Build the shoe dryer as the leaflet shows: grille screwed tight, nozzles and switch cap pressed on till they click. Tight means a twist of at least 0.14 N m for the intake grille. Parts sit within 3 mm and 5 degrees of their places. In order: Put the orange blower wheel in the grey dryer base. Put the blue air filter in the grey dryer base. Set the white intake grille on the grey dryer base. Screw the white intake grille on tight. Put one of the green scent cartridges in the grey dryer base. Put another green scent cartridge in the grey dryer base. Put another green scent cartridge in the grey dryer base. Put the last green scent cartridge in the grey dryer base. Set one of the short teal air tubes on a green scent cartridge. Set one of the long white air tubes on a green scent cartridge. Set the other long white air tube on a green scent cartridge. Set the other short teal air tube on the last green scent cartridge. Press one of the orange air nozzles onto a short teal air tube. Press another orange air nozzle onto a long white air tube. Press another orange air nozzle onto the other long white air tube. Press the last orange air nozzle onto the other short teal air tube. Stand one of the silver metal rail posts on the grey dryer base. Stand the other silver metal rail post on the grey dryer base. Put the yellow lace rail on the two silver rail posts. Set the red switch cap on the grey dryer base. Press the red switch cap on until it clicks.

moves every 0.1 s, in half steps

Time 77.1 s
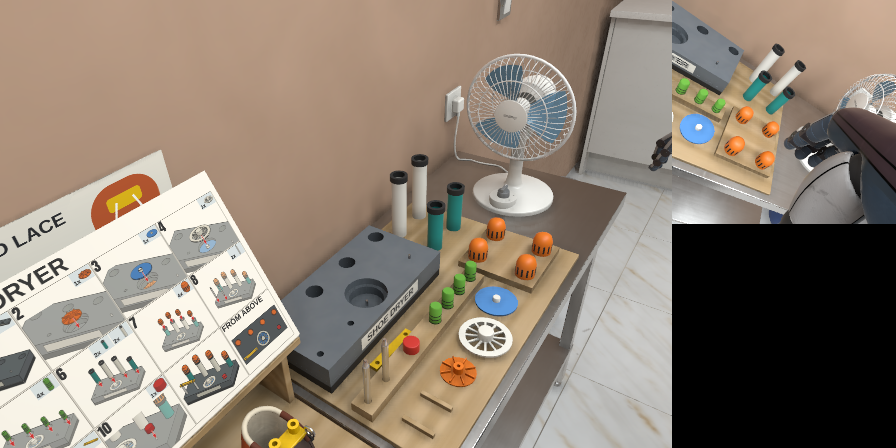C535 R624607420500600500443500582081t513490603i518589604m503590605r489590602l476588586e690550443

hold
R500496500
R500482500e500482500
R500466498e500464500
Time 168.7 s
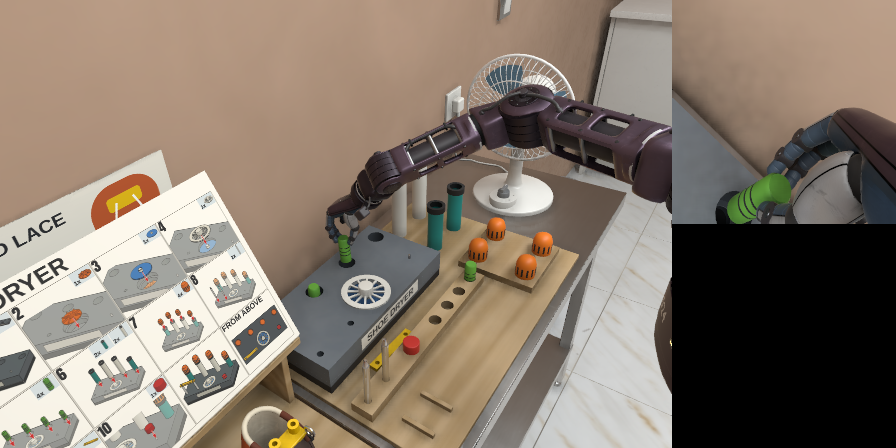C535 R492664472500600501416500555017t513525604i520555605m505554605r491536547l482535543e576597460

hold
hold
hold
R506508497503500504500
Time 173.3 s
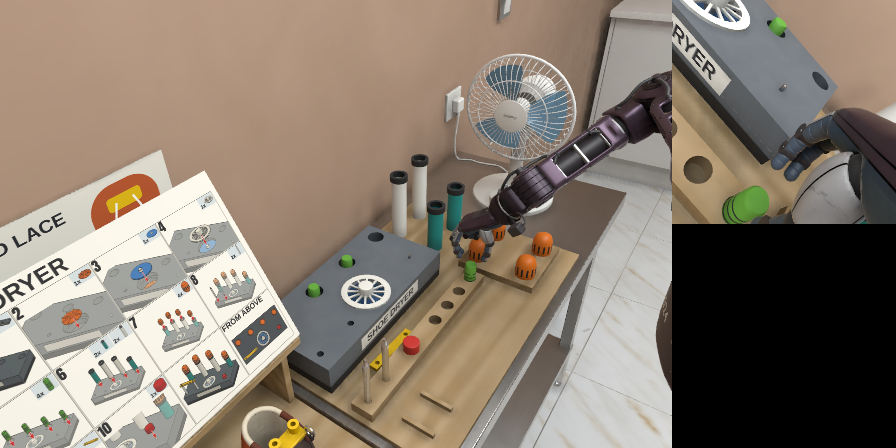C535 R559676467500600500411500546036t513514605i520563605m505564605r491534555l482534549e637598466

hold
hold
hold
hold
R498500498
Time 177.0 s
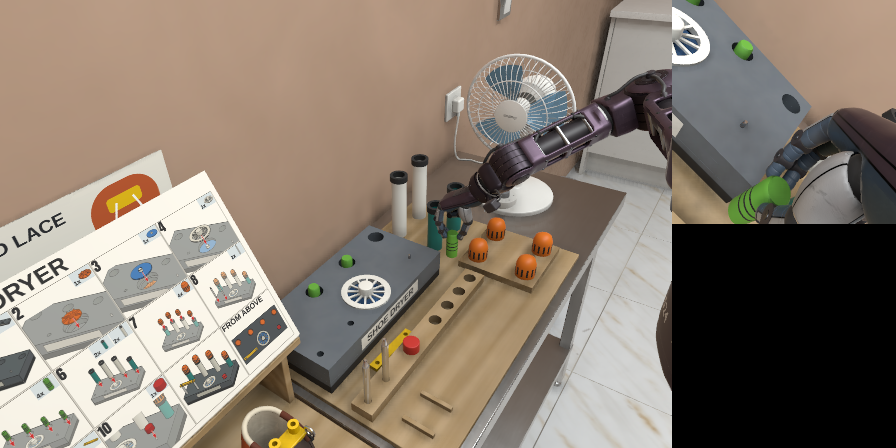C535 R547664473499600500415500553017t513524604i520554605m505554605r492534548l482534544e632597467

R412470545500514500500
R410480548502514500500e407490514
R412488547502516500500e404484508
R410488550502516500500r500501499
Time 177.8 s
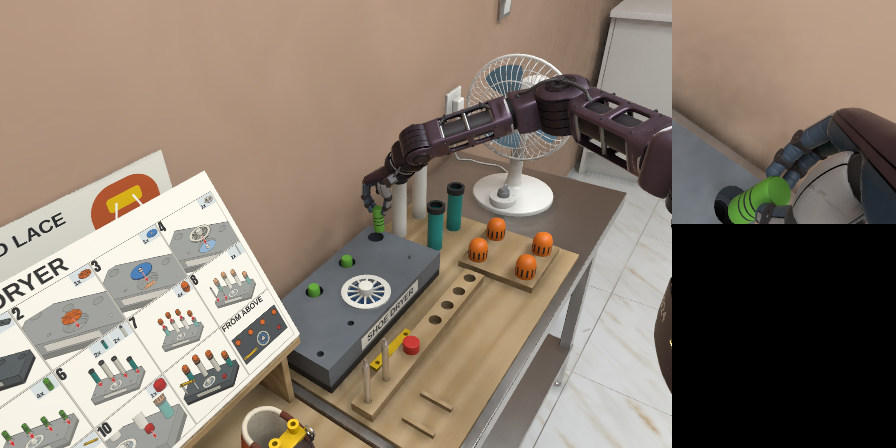C535 R512660492501600499428501569017t513524604i520554605m505554605r492536547l482535543e593596467

R483528509
R500520502
R504506499502500500500
hold
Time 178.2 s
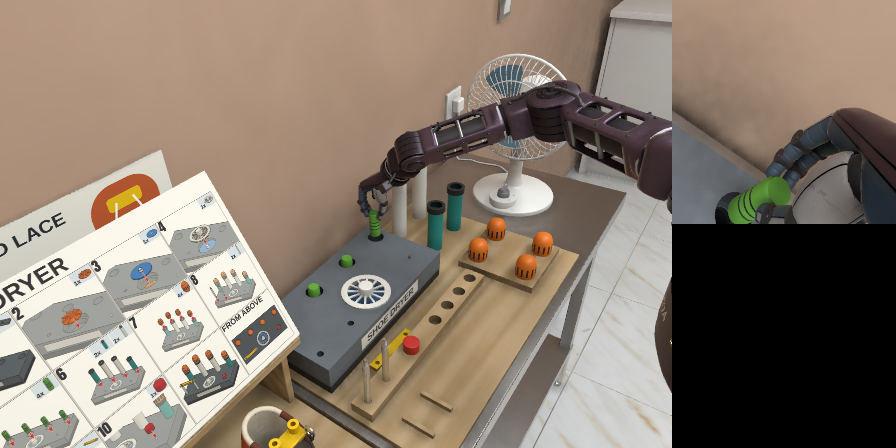C535 R509664494500600500428500570017t513524604i520554605m505554605r492536547l482535543e589598466

hold
hold
hold
R504498497
hold
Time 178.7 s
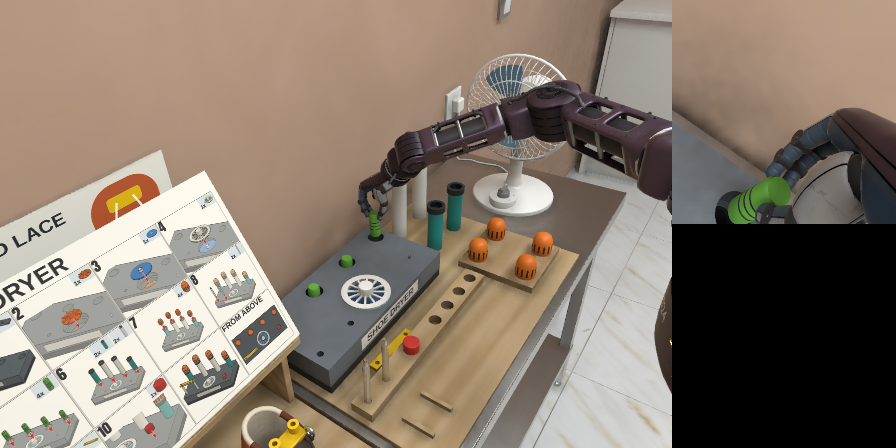C535 R510664494500600500428500570017t513524604i520554605m505554605r492536547l482535543e590598466

hold
hold
R503514495501500504500
R505530493501500506500
R503538495
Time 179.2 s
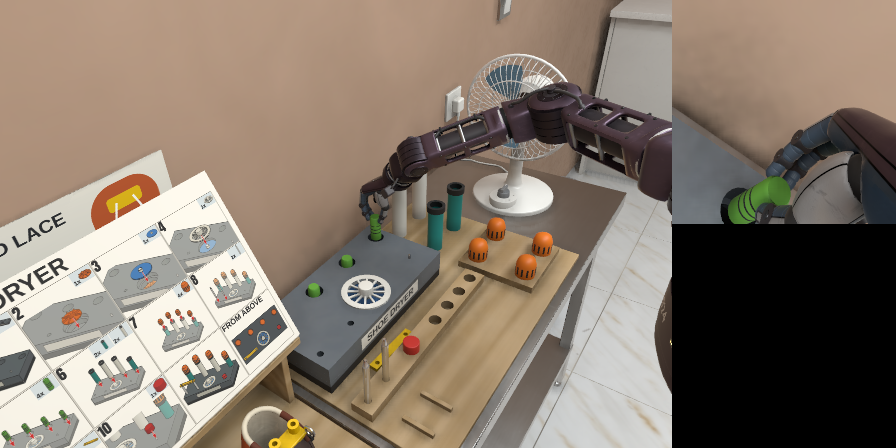C535 R510667494498600500428499570017t513524604i520554605m505554605r492536547l482535543e590600466

R501540496
R501530496
R502520498e492504497
R502516498
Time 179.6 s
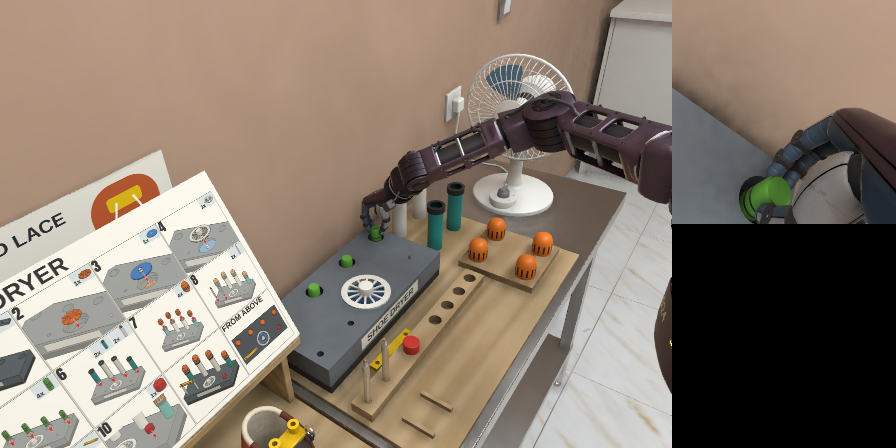C535 R510674493498600500428498570017t513524604i520554605m505554605r492536547l482535543e589603465

R500516498
R502512498
hold
hold
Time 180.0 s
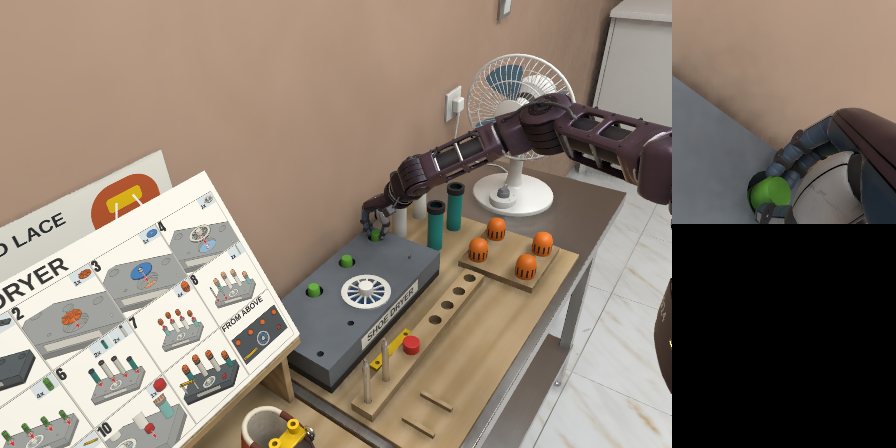C535 R510677493498600500428498570017t513524604i520554605m505554605r492536547l482535543e588604465

hold
Rt500507498i499496499m500496499
Rt500501500i500499500m500499500
Rt500498500i500502500m500502500
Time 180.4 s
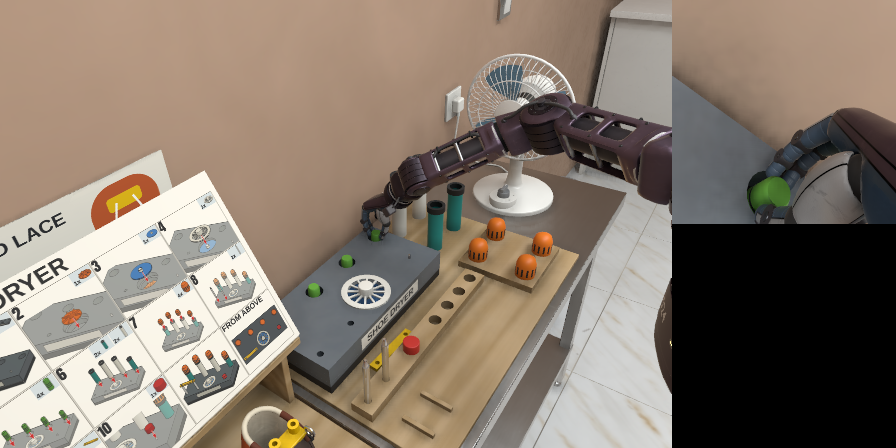C535 R510677493498600500428498570019t513523604i520554606m505554606r492536547l482535543e588604465

Rt500496500i500504500m500504500
Rt500495500i500508500m500507500r500500501l500500501
Rt500495500i500506500r500498505l501498504
Rt500498500m500503500r500499504l500499503
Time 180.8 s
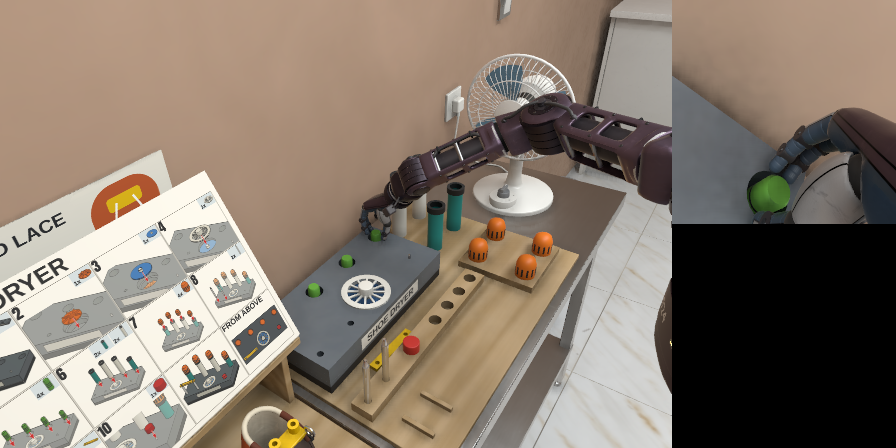C535 R510677493498600500428498570031t513518604i520561606m505561606r492535550l482534545e588604465

Rr500498504l501498503
Rr500499504l500500504
Ri500499500
Rr500500503
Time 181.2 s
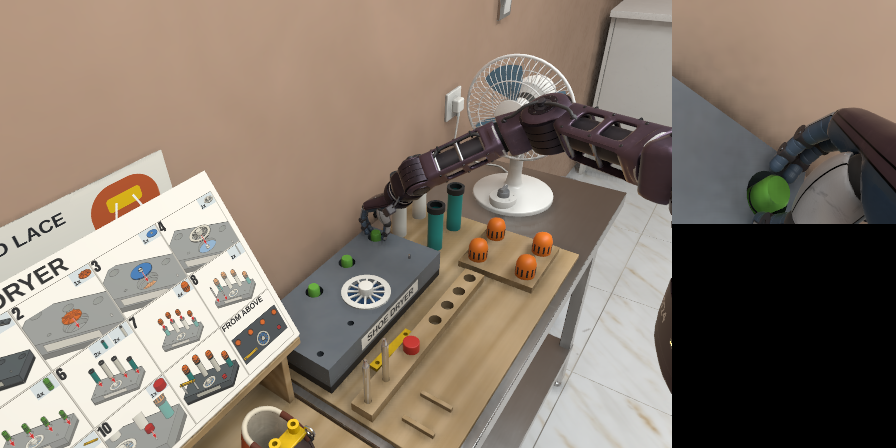C535 R510677493498600500428498570031t513518604i520561606m505561606r492533554l482533549e588604465

hold
R502486498
R502466498
R523450503500504500500t500489500i500511500m500510500
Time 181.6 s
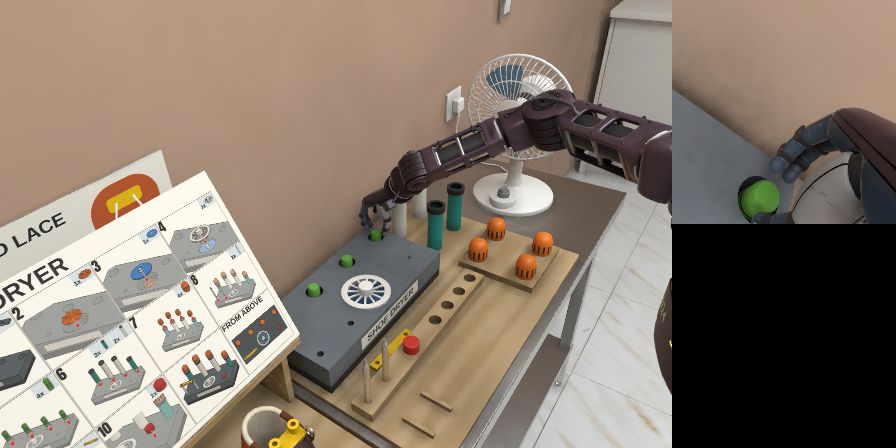C535 R510674494498600500428498570031t513518604i520561606m505561606r492533555l482533549e589602465

R556446510500508500500
R586452520500510498500t500491500
R600460522500510498500
R602464523500512498500
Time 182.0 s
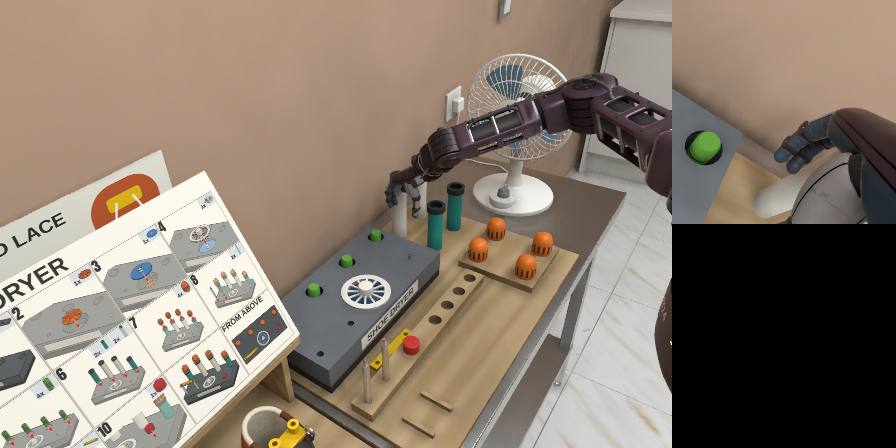C535 R529663498498600501434498575052t513507604i520571606m506571606r492533555l482533549e606598469

R600466522499512496500
R583480518499510496500
R558502512
R531512506
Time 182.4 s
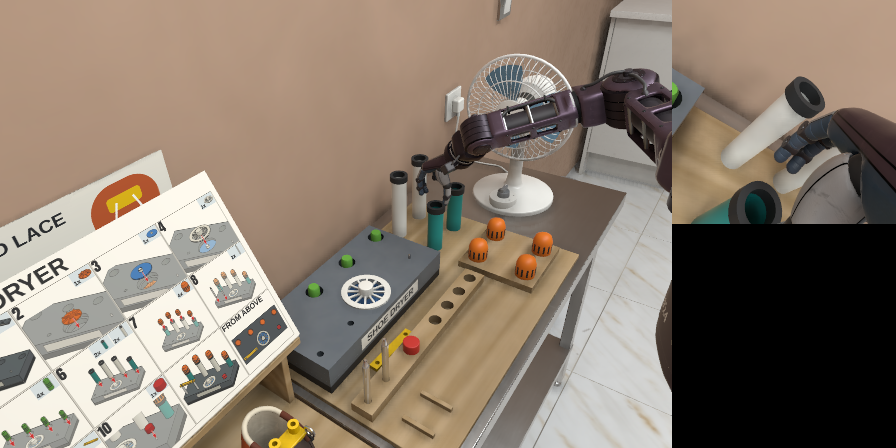C535 R544660502500600501439499579052t513507604i520571606m505571606r492533555l482533549e622597469

R512508500500502498500
hold
hold
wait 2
R498498498
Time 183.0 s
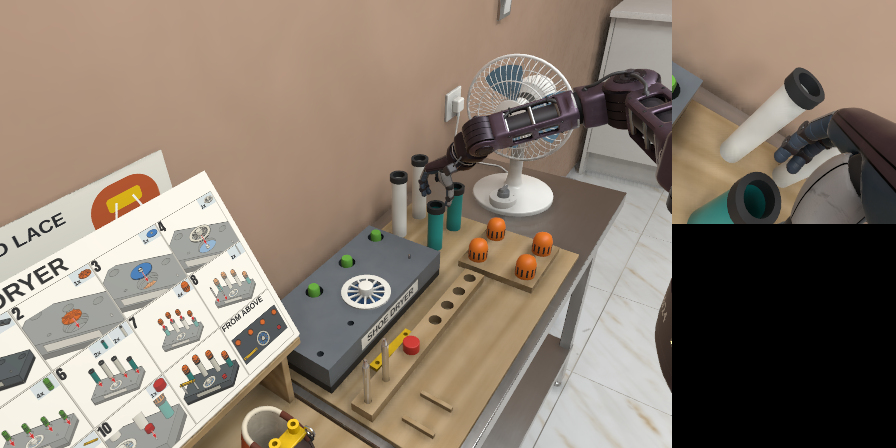C535 R545661502501600501439500579052t513507604i520571606m505571606r492533555l482533549e623597469

hold
R498500498
R500500498
hold
hold
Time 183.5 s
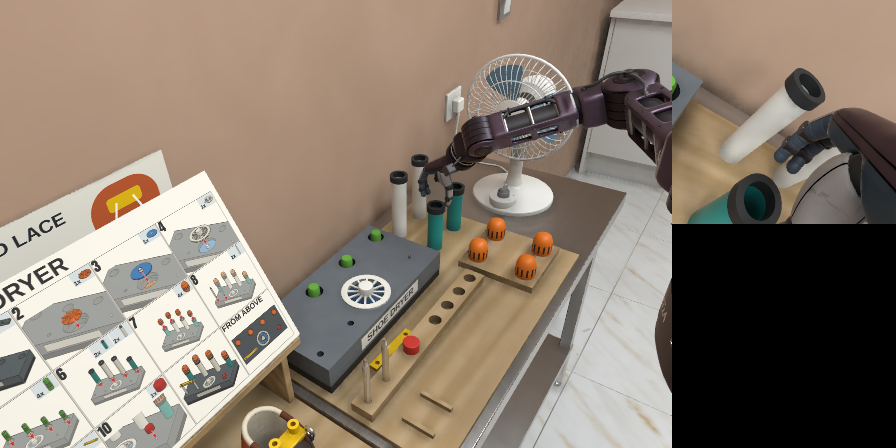C535 R545661502501600500439500579052t513507604i520571606m505571606r492533555l482533549e623597469

R500512498498500502500
R500526498t500504500i500496500m500496500
R500530498t500506500i499498500m500497499
R501526496t500504500i500497500m500497500
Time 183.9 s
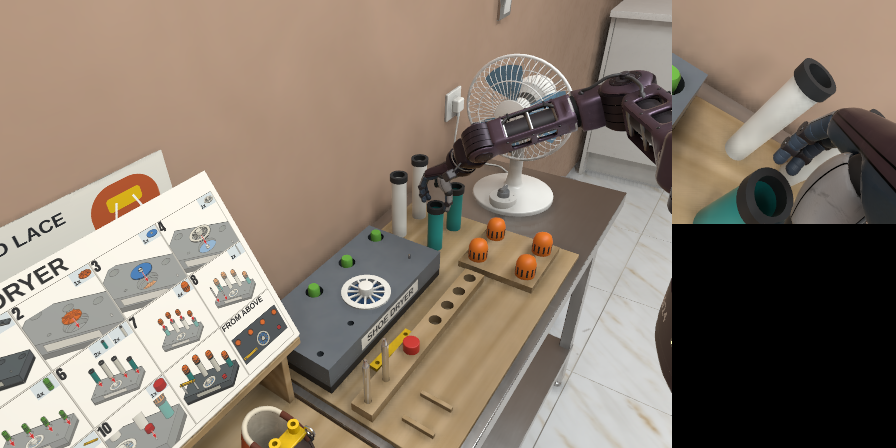C535 R545665502500600500439500579048t513508604i520570606m505569606r492533555l482533549e622598469

R499514496t500506500i500497500m500497500
Rt500499500i500499500m500499500
Rt500499500
Rt500504500i500495500m500495500
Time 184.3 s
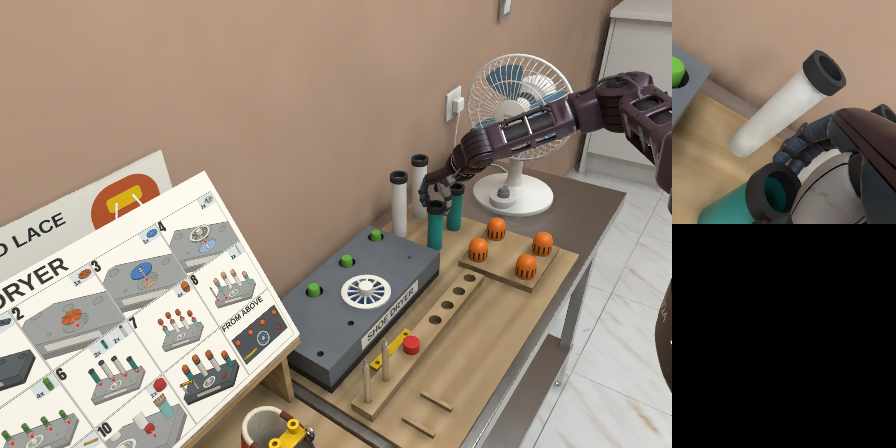C535 R545668502500600500439500579043t513512604i520568606m505567605r492533555l482533549e621598469

Rt500505500
Ri500495500m500495500
Rt500501500i500499500m500499500
Rt500508499i499496499m500497499
Rt501515497i499493498m500493498r500500498l501500498
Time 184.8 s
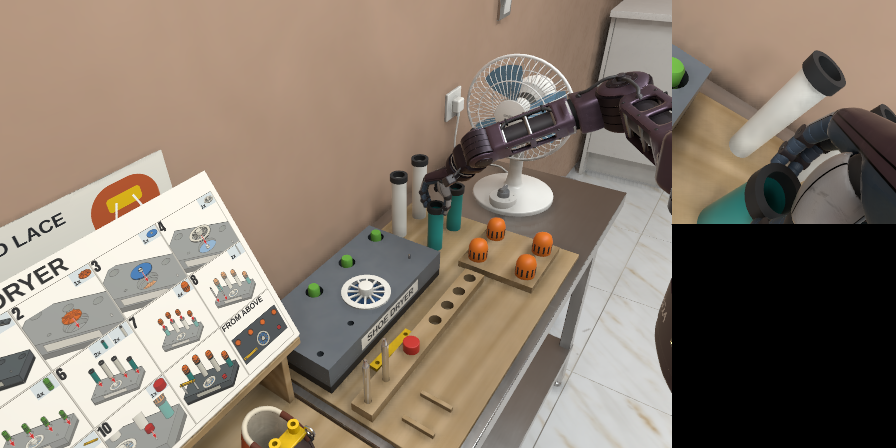C535 R545668502500600500439500579037t513514605i520563606m505564606r492533555l482533549e621598469

Rt501520496i499491498m500491497
Rr500500497
Ri499490498m499490497l500500498
Rr500500498
Rr500500498l500500498
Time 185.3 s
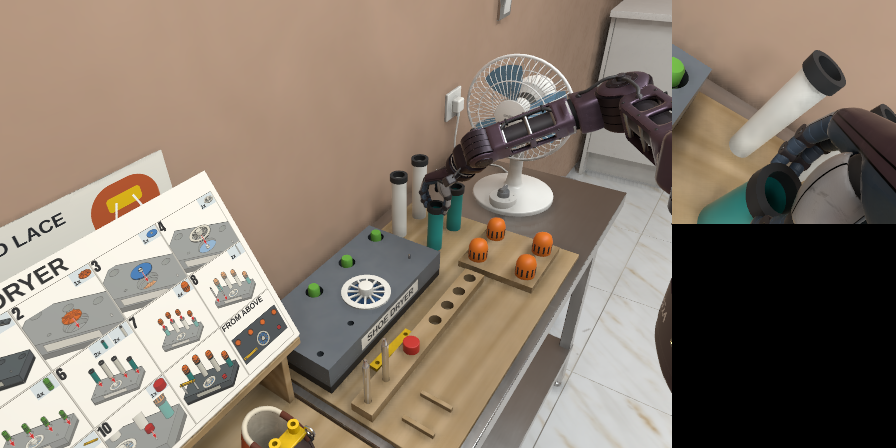C535 R545668502500600500439500579035t513515604i520562605m505563605r492533552l482533547e621598469

R500494498
R500478498r500500498l500500498
R499456496500498500500
R490440489500496500500i499491499r500501498l500501498
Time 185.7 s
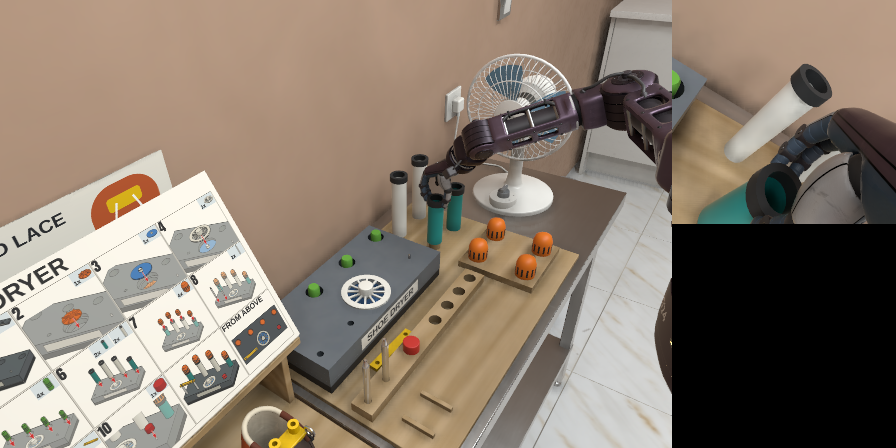C535 R545662502499600500439500579035t513515605i520562605m505563605r492533549l482534544e622597469

R476432477502494502500
R455438456502488502500
R434448439502482502500i499491498r499501499l500501499
R421462429503478504500
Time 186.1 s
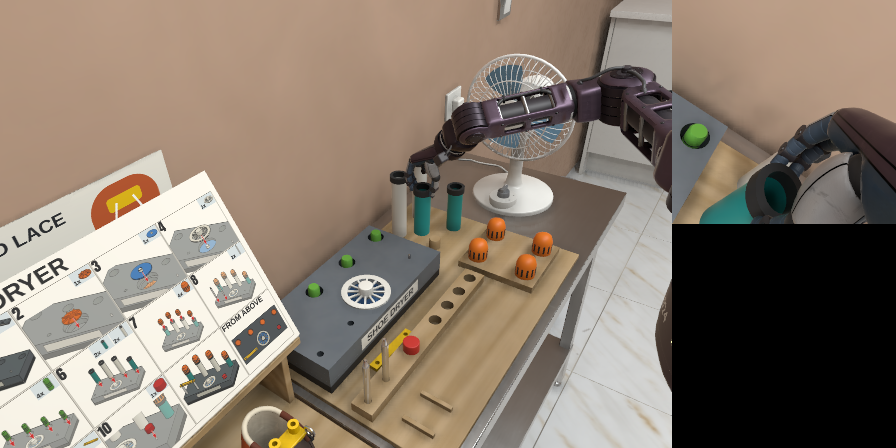C535 R534649492498600501431497572035t513515605i520562605m505563605r492535548l482535543e620595469

R416474425503478504500
R418484425503478504500
R418488425503478504500m501491498r500501499
R418492423501478504500
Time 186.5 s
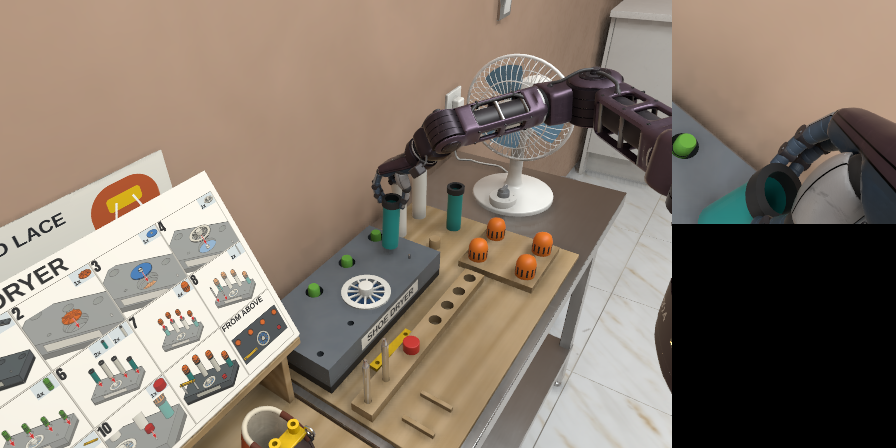C535 R518646478495600502421495561035t513515605i520562605m505563605r491535547l482535543e606595469

R418492425501478504500
R418490423503478504500
R420490425503478506500
R420492425503478506500t501513497i499494499m499494498r500501500
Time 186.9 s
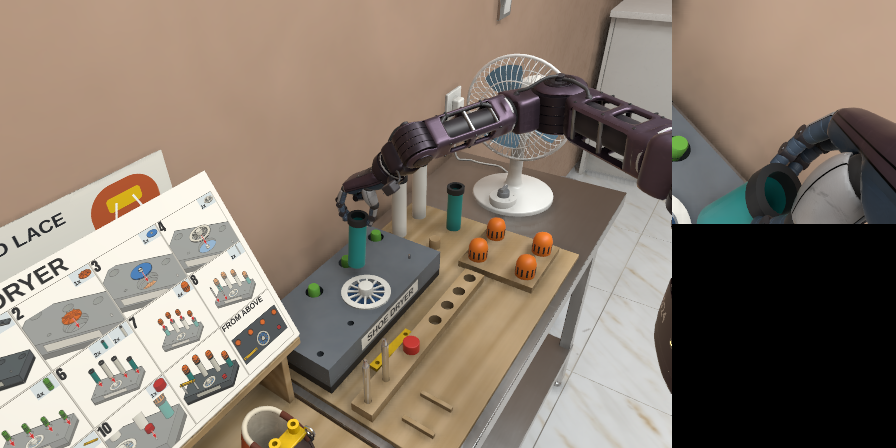C535 R498644460492600502411491545035t513515605i520562605m506563605r492536547l482535543e590595466

R418492425503478504500
R418490423503478504500t501515497i499493499m500493498
R418490423503478506500t501517497i499492499m500492498
R420490425503478506500t501519496i499491498m500491498
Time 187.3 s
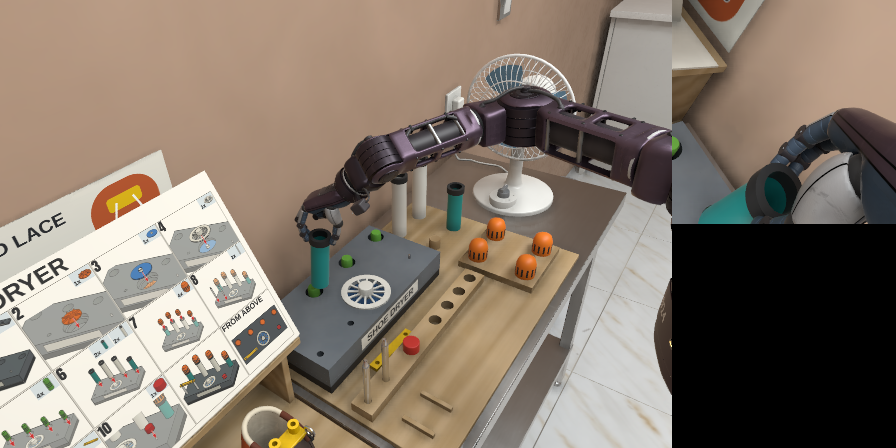C535 R480643444489599503405489530035t513515604i520562606m505563605r492536547l482535543e573596458

R420490425503478506500
R423494426503478506500
R430500433503480504500
R457516458503488504500
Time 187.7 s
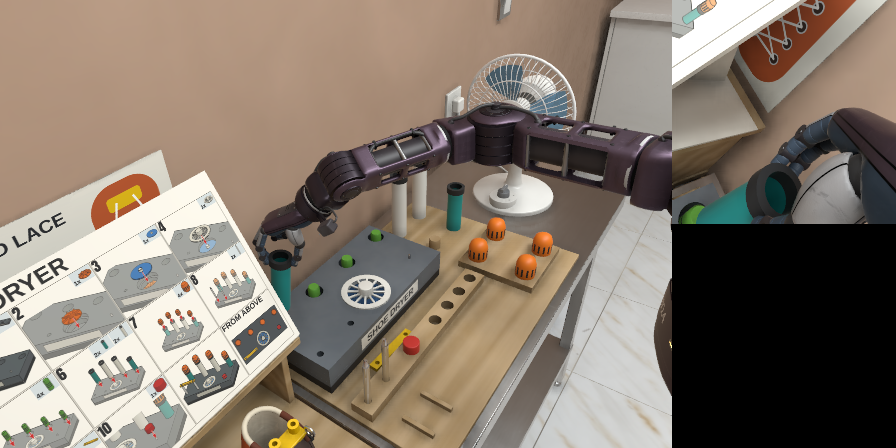C535 R465642431486599502402486516035t513515604i520562605m505563605r492536547l482535543e558598447

R483528480
R499522496
R502506500500500500500e493458497
Re491454495
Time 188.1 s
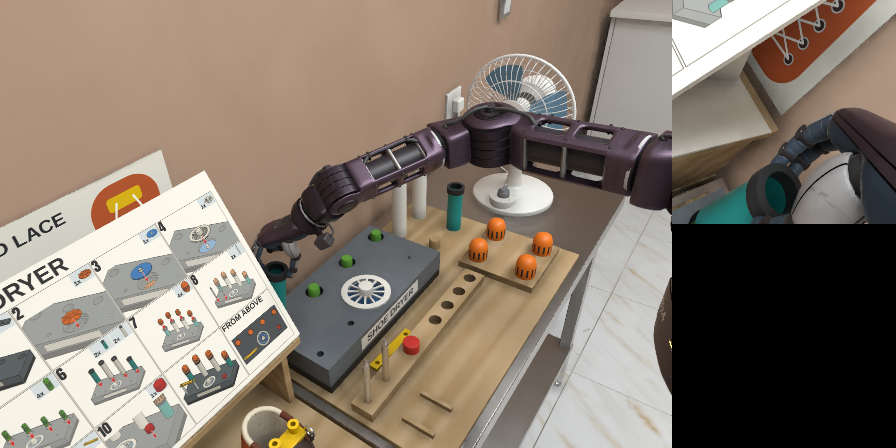C535 R463646429485599503402485514035t513515604i520562605m505563605r492536547l482535543e556597444

hold
hold
hold
hold
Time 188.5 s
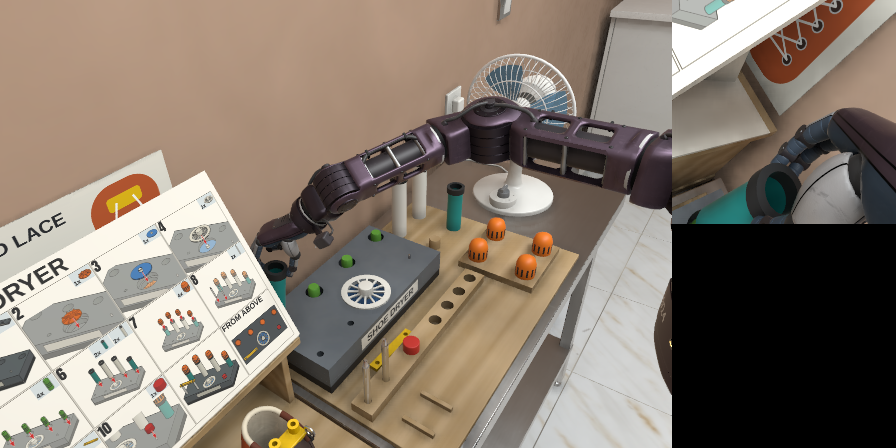C535 R463647429486599502402485514035t513515604i520562605m505563605r492536547l482535543e556594444

R504498497
hold
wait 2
R501500496
R501504494502500502500
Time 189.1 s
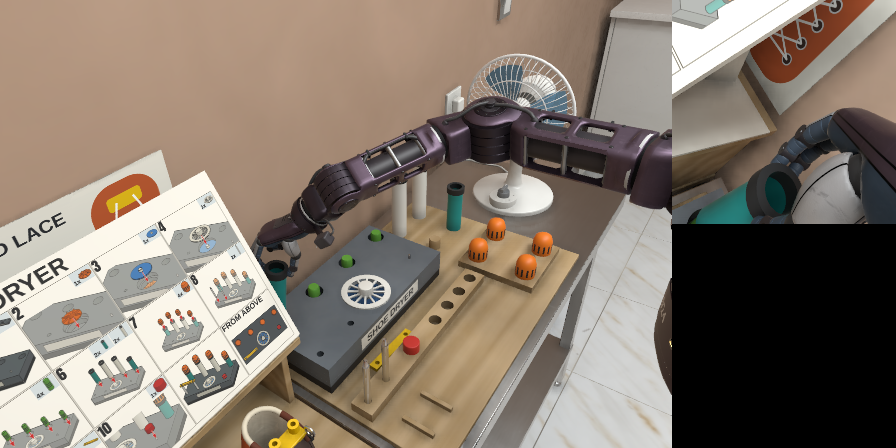C535 R463647429485599502402485514035t513515604i520562605m505563605r492536547l482535543e556594444

R499514494
R499520496
R499520496
R500516498
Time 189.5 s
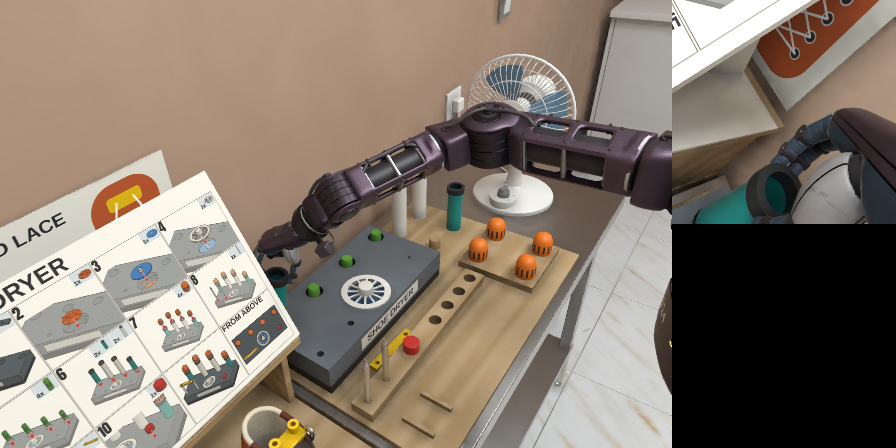C535 R463651428485599503402485514035t513515604i520562605m505563605r492536547l482535543e555597443

R504508497
R508504497
R508504497
R504506497
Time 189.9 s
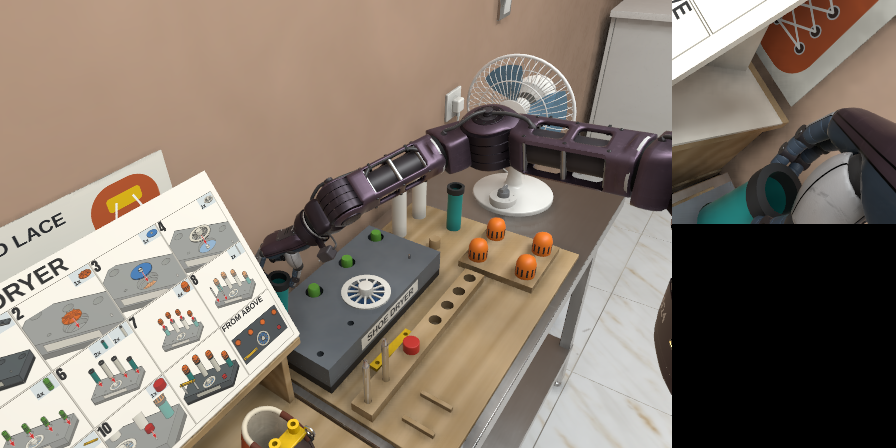C535 R463652428485599503402484514035t513515604i520562605m505563605r492536547l482535543e556598444

hold
hold
hold
R492502499499500492500
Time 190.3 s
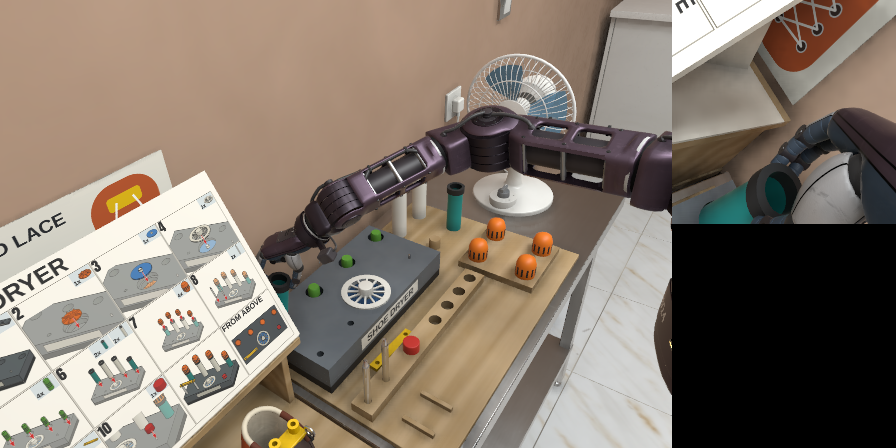C535 R463653428485599503402484514035t513515604i520562605m505563605r492536547l482535543e556598444

R482506501498500484500
R476512500497500480500
R478518499497500482500
R488524500498500488500
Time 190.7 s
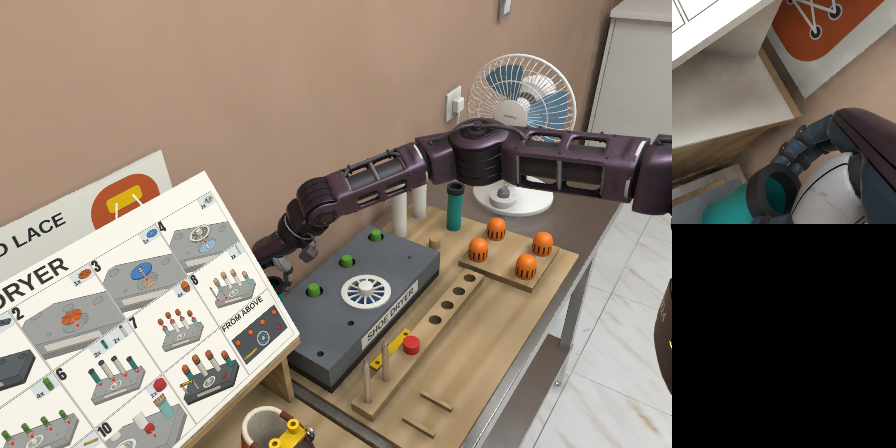C535 R459656429498600501401498514035t513515604i520562605m505563605r492536547l482535543e549600434

R498528498
R502518500
R502504498502500502500
hold
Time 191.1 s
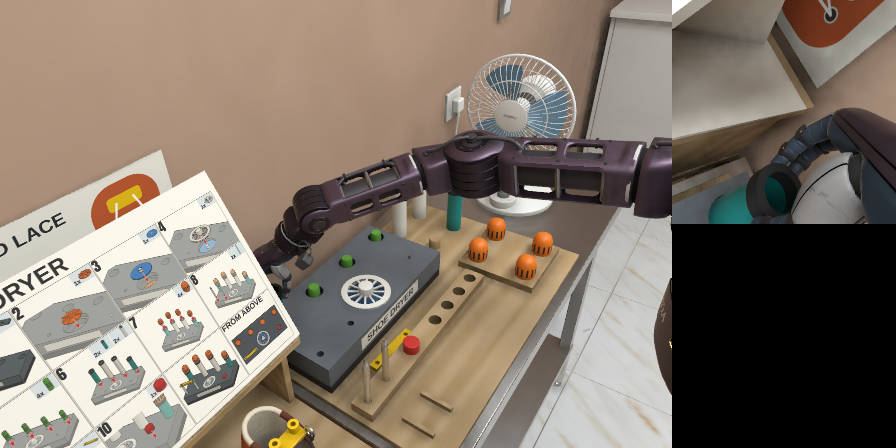C535 R459660429500600501401500514035t513515604i520562605m505563605r492536547l482535543e548603432

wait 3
Rt500510499i500496500m500495499
Rt501500500i500499500m500499500
Rt500498500i500502500m500502500
Rt500496500i500504500m500504500
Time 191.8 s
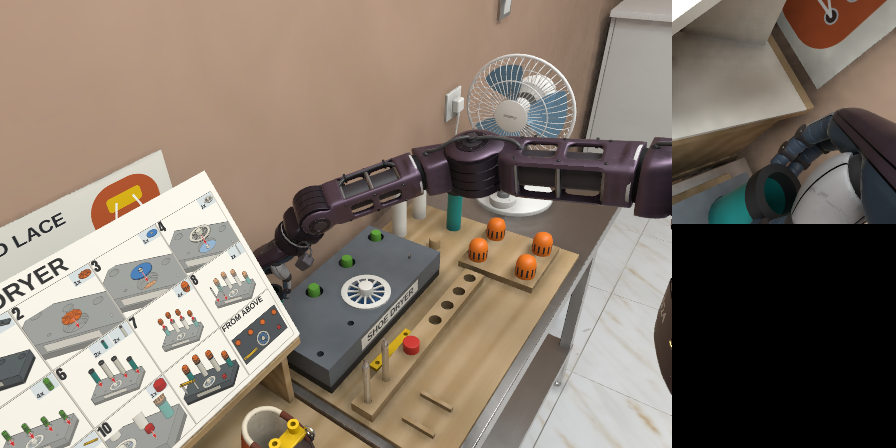C535 R459660429499600501401499514039t513513604i520564606m505564606r492536547l482535543e548603432

Rt500495500i500507500m500506500r500500501l500500501
Rt500496500i500505500r500498505l501497503
Rt500498500r500499503l500499504
Rr500498505l501498503
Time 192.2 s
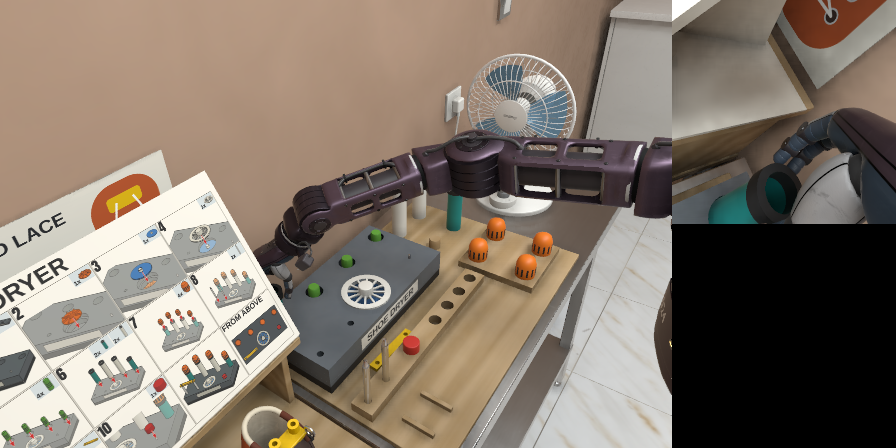C535 R459660429499600501401499514048t513509605i520569606m505569606r492535550l482533545e548603432

Rt500501500r500499504l500500504
Rr500499504
Rr500500502
Rr500500501l500500501
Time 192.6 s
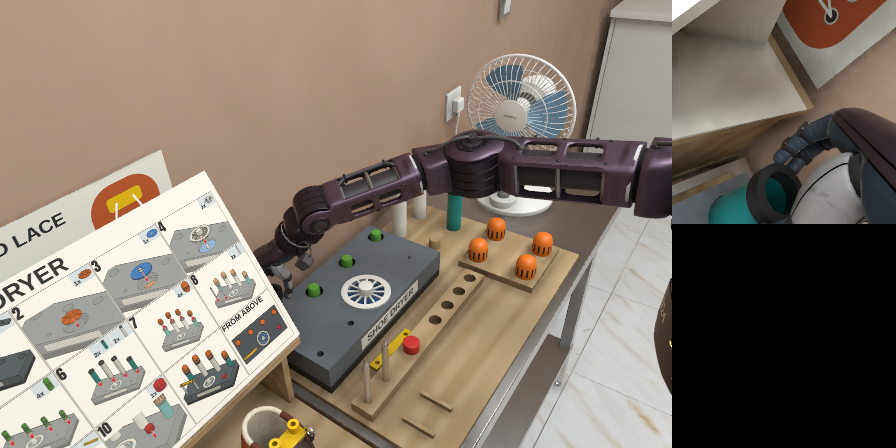C535 R459660429499600501401499514047t513510604i520569606m505570606r492534555l482533549e548603432

R502486498l500500501
R502464498
R514454516500506500500t500497500i500502500m500502500e514464524
R539458547500514500500
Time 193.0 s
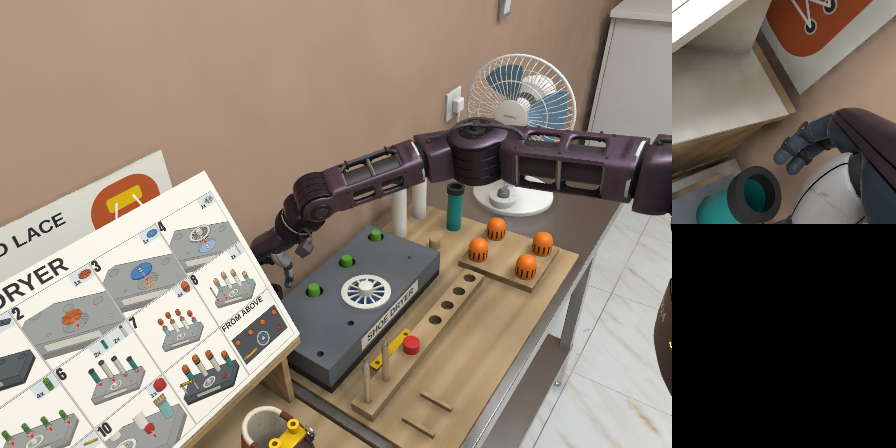C535 R460653431499600501402499517049t513508605i520570606m505571606r492534555l482533550e549599435

R559472572500518500500t500498500
R567482585498522500500
R569490587498524500500
R569492587500524500500e563486556
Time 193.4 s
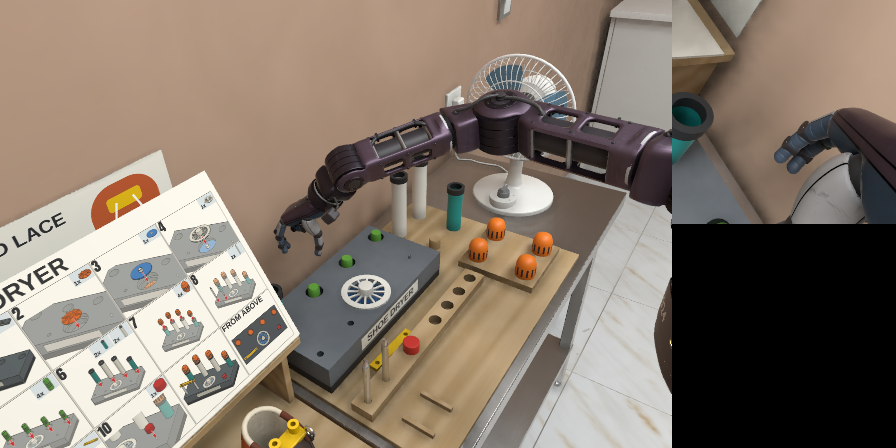C535 R473650448499600501405499531051t513507605i520571606m505571606r492534555l482533550e561594450

R569492587500524498500e562486548
R569492587500524498500e561488542
R569492587500524498500
R570492589500524500500
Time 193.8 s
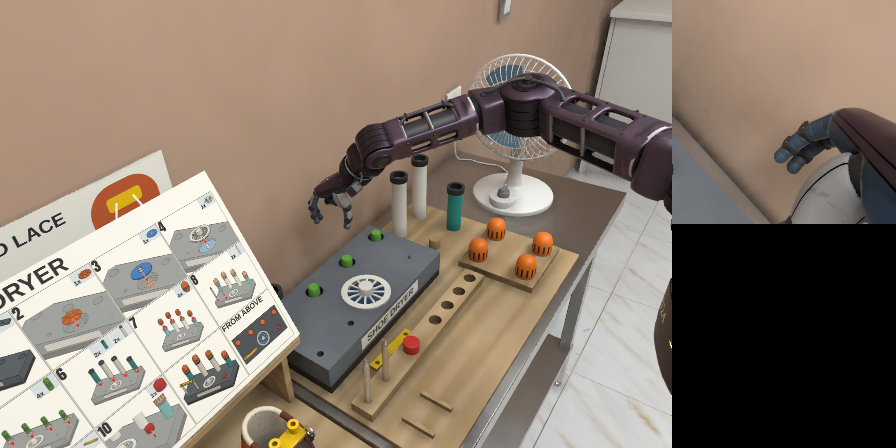C535 R487649467500600500412499548051t513507605i520571606m505571606r492534555l482533550e575592459

R569492587500524500500
R569492587500524498500
R569492587500522498500
R569492587500524500500e551494517
